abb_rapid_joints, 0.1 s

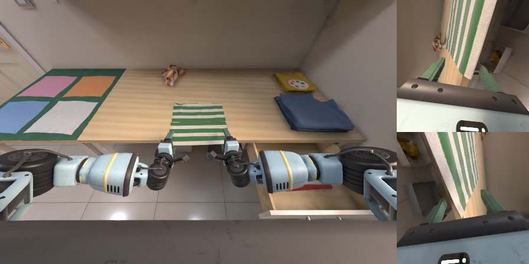R joints 89 34 -109 109 -20 -75 20, 556 -124 790, 94 7 -34, 34 0 94, 80. L joints 88 34 -108 111 -20 -77 19, 545 122 789, 93 -7 -35, -35 0 -94, 80. Torso joints 405. Base. Head 0 52. Camera 190 0 1304, 62 0 -78, 0 -100 0
T_ROB_R: MoveAbsJ [89.0,34.0,-108.8,108.9,-19.7,-75.4,20.1], vmax, fine, tool0;
T_ROB_R: g_MoveTo 80.2;
T_ROB_L: MoveAbsJ [87.8,34.3,-108.0,110.7,-19.9,-76.9,19.1], vmax, fine, tool0;
T_ROB_L: g_MoveTo 80.4;
Set_torso [405.2];
Set_base [0.0,0.0,0.0];
Set_head [0.0,51.5];

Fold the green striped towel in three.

T_ROB_R: MoveAbsJ [88.9,34.0,-108.8,109.2,-19.8,-75.6,20.1], vmax, fine, tool0;
T_ROB_R: g_MoveTo 66.2;
T_ROB_L: MoveAbsJ [87.7,34.3,-108.0,111.0,-20.0,-77.1,19.1], vmax, fine, tool0;
T_ROB_L: g_MoveTo 66.4;
